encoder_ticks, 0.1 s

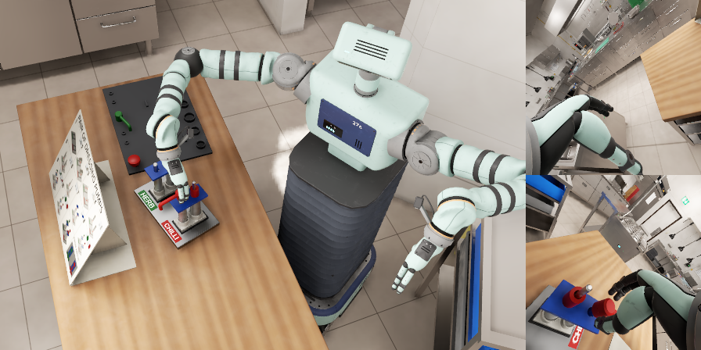R joints 61 76 -48 97 -95 73 130, 509 -266 196, 3 -2 -100, 49 87 0, 40, tips 13 13 105, 18 66 106, 3 66 106. L joints 15 114 13 113 125 -81 56, 417 374 366, 0 0 -100, -100 0 0, 81, tips 13 10 103, 18 -89 104, 3 -90 105. Torso joints 287. Base. Camera 1137 425 1544, -49 -33 -81, -62 78 6
2744,2908,1507,3157,965,2875,3523,40,13,13,105,18,66,106,3,66,106,2213,3348,2199,3335,3470,1130,2688,81,13,10,103,18,-89,104,3,-90,105,287,0,0,2048

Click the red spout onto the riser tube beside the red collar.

2735,2903,1504,3158,962,2864,3525,40,13,13,105,18,66,106,3,66,106,2214,3347,2199,3335,3470,1128,2689,81,13,10,103,18,-89,104,3,-90,105,287,0,0,2048
